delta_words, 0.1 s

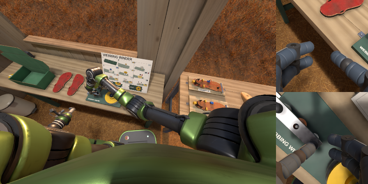R -338 694 381, -5 98 20, 77 -9 64, 18, tips 0 -18 146, 12 16 147, -12 17 146. L -494 642 193, -45 64 62, 81 0 58, 24, tips 0 21 145, 12 -20 147, -12 -20 146. Base. Head -4 62. Camera 1584, 0 88 47, 100 0 0

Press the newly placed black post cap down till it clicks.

R right 2 away 2 tipnear 7 cw 3 tipright 2 open 1t500500500i500500500m500500500 L right 0 open 1t500500500i500499500m500500500 B500500500
